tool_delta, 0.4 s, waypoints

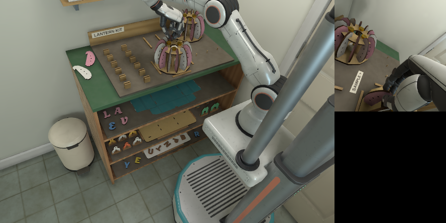R 68 688 1151, 7 100 -2, 97 -6 23, 9, tips 22 51 176, 34 81 178, 9 81 177, -15 61 80, -32 60 72. Base. Camera 1699, 5 75 65, 100 -7 0

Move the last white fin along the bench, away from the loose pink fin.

R498502458500500499502t500498501i500503500m500503501r501498509l501496507
